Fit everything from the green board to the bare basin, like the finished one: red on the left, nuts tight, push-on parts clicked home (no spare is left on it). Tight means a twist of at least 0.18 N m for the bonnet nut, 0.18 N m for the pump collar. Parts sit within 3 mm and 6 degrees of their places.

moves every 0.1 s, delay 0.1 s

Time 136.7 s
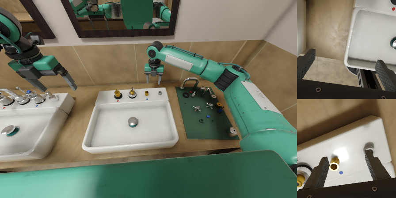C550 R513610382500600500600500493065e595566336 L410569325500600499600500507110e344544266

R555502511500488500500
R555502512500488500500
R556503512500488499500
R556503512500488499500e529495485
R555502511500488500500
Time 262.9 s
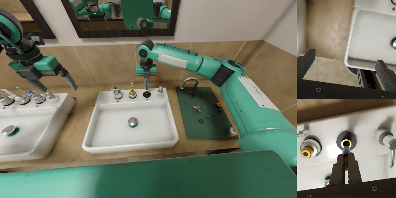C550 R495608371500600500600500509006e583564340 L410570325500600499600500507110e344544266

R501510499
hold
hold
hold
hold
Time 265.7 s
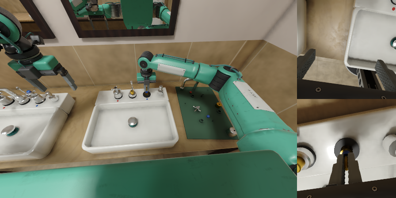C550 R496619371500600500600500509007e584568339 L410569325500600499600500507110e344544266

hold
hold
R501499500
hold
hold
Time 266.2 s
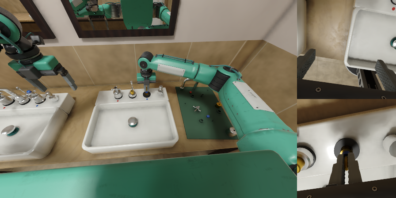C550 R496619371500600500600500509007e584568339 L410569325500600499600500507110e344544266

hold
R501499499501500500515
hold
hold
hold
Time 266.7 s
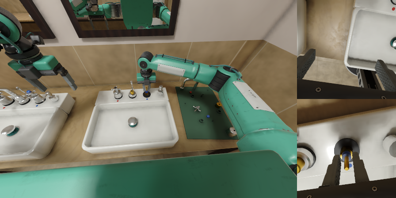C550 R495619371500600500600500509022e584568339 L410569325500600499600500507110e344544266

hold
R501493499
R501484498
R502467498
R504454498
R520458498500498500500
R540474497499496500530e533487492
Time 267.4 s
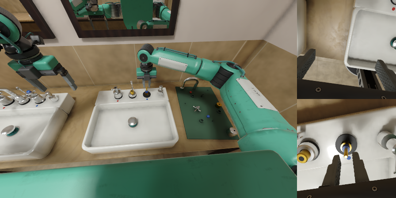C550 R497604371500600501600500509022e586561339 L410569325500600499600500507110e344544266

R554493496499494500500
R557506496500494500500
R557513495500494500500
R557514495500494500500
R557513495500493500500e544505474
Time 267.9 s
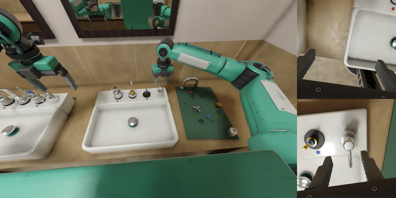C550 R524604369500600500598500519052e611563329 L410569325500600499600500507110e344544266

R558513495500494499500e544502471
R557513495500494499500e539503471
R558513495500494500500e537502469
R557513496499494500500
R557513496500494500500
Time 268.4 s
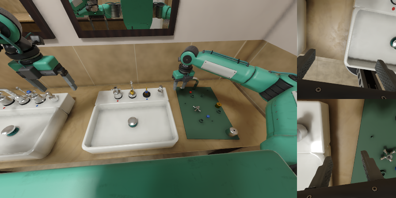C550 R553611368500600500595500531052e633564313 L410569325500600499600500507110e344544266

R557514495500493500500
R556513495500494500500
R557513495500494499500
R556513495500494499500
R557513495500494499500e520495468
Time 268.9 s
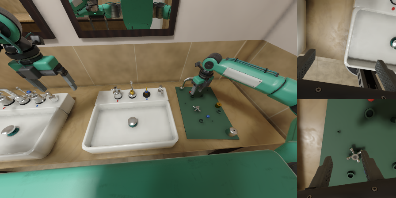C550 R583619366500600500591500542052e647564295 L410569325500600499600500507110e344544266

R557513495500494500500e516494472
R557513496500494500500e514495473
R557513495500494500500
R556513495501493499500
R555516495500492499500
